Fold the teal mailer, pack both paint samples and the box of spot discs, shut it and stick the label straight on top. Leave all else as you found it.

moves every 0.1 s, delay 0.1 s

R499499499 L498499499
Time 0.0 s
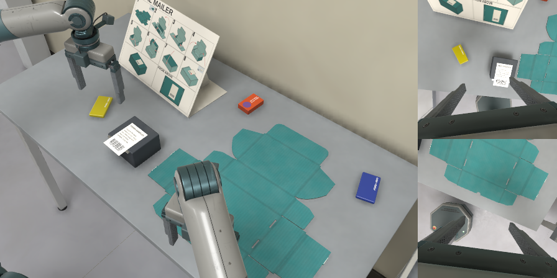C549 R491718358500600500590500456128e506677279 L416708478500600500590500456128e333654463

R499497500 L498497500
R499493500e500493501 L498494500e503496499
R498487500e500487501 L499487500e503490499
R498480499e500480501 L499481499e503483500
R498474499e500474501 L499474499e503476500
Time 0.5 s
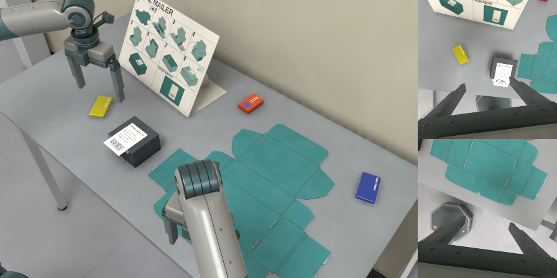C549 R491717358500600500590500456128e506675279 L416707478500600500590500456128e333652463

R498468499e500469501 L498469499e503472499
R499465499e500467502 L498465499e503470498
R499466500e500468502 L498466499e503471498
R499469500e500470502 L499468499e503473499
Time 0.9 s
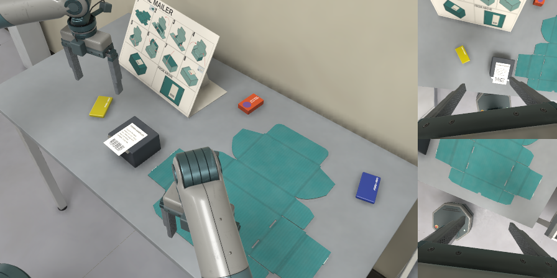C549 R491708358500600500590500456128e506666279 L416697478500600500590500456128e333644462

R498471500e500471501 L499471500e503473499
R498471499e500471501 L499471500e503474499
R498472499e500472501 L498472500e503474499
R499473499e500473501 L498473499e502475500
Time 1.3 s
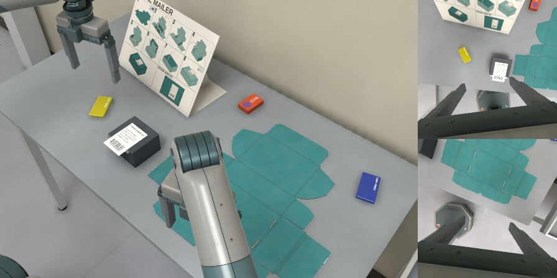C549 R491698358500600500590500456128e506657279 L416688478500600500590500456128e333634462

R499472499e500472501 L498473499e502474500
R499471499e500471501 L498472499e503474500
R498470499e500470501 L498471499e503474499
R498472500e500472501 L498472499e503475499
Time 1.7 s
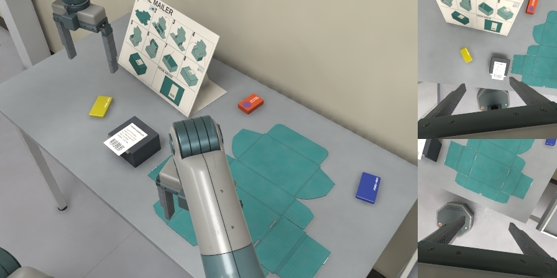C549 R491689358500600500590500456128e506648279 L416679478500600500590500456128e333625462

R498474500e500473501 L499474500e503476500
R499473500e500473501 L499474500e503475500
R499471499e500471501 L499472500e503473500
R498470499e500470501 L498470499e503472500
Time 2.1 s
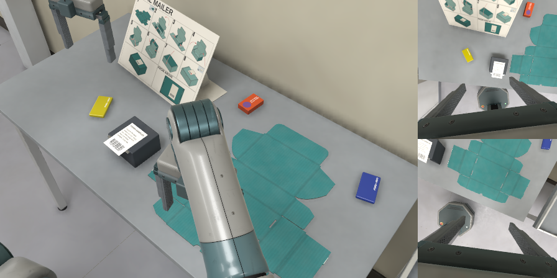C549 R491680358500600500590500456128e506639279 L416670478500600500590500456128e333617462

R498469499e500469501 L498469499e503471499
R498471499e500470501 L498471499e502473500
R498475500e500472500 L498475499e502475500
R498481500e500478500 L498482499e502481501
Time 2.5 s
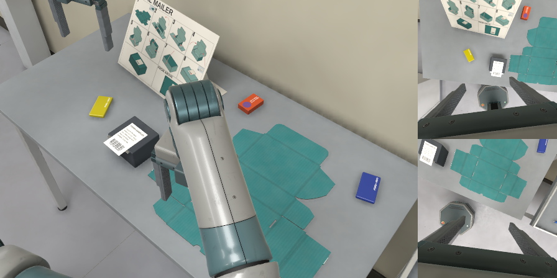C549 R491671358500600500590500456128e506630279 L416661478500600500590500456128e333607462

L498489500
hold
R499497499
hold
